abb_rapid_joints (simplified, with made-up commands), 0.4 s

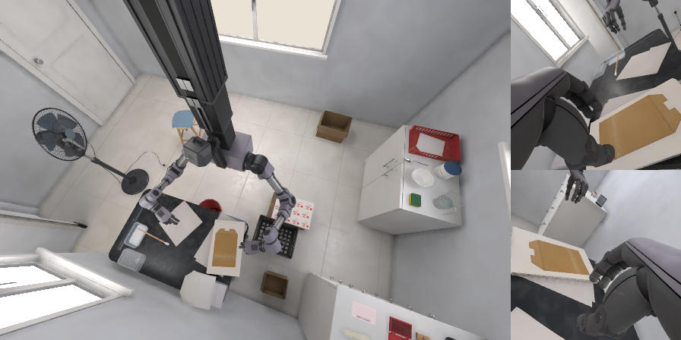R joints 22 34 115 82 -89 -35, 500 -244 987, 11 29 -95, 36 88 31, 46, tips 15 16 125, 23 78 125, 5 78 125, -11 40 66, -27 38 60. L joints 18 43 110 93 -80 -43, 500 284 973, 14 -33 -93, -35 86 -36, 47, tips 15 -16 124, 23 -78 125, 5 -78 125, -11 -40 66, -27 -38 59. Torso joints 415. Base. Camera 489 416 2296, -35 -17 -92, -32 95 -6
T_ROB_R: MoveAbsJ [21.7,34.0,114.7,82.3,-88.9,-34.9], v10, fine, tool0;
T_ROB_R: g_MoveTo 46.4;
T_ROB_R: Set_thumb [15.1,16.3,124.7];
T_ROB_R: Set_index [23.3,77.6,125.3];
T_ROB_R: Set_middle [5.0,77.7,125.4];
T_ROB_R: Set_ring [-11.3,40.1,66.0];
T_ROB_R: Set_little [-27.1,37.8,59.5];
T_ROB_L: MoveAbsJ [18.1,43.1,109.7,92.5,-80.4,-43.1], v10, fine, tool0;
T_ROB_L: g_MoveTo 47.3;
T_ROB_L: Set_thumb [15.1,-15.8,124.4];
T_ROB_L: Set_index [23.3,-78.1,125.2];
T_ROB_L: Set_middle [5.0,-78.1,125.2];
T_ROB_L: Set_ring [-11.3,-39.9,65.8];
T_ROB_L: Set_little [-27.1,-37.7,59.1];
Set_torso [414.9];
Set_base [0.0,0.0,0.0];

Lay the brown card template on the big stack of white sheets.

T_ROB_R: MoveAbsJ [21.7,33.9,114.8,82.2,-89.0,-34.9], v10, fine, tool0;
T_ROB_R: g_MoveTo 65.2;
T_ROB_R: Set_thumb [15.1,6.3,124.7];
T_ROB_R: Set_index [24.3,86.6,125.3];
T_ROB_R: Set_middle [5.0,86.7,125.4];
T_ROB_R: Set_ring [-11.3,40.0,66.7];
T_ROB_R: Set_little [-27.1,38.0,60.0];
T_ROB_L: MoveAbsJ [17.9,47.9,112.9,94.6,-78.2,-38.2], v80, fine, tool0;
T_ROB_L: g_MoveTo 65.1;
T_ROB_L: Set_thumb [15.1,-6.8,124.4];
T_ROB_L: Set_index [24.3,-87.0,125.2];
T_ROB_L: Set_middle [5.0,-87.1,125.2];
T_ROB_L: Set_ring [-11.4,-39.9,65.9];
T_ROB_L: Set_little [-27.1,-37.7,59.2];
Set_base [0.0,-0.1,0.0];
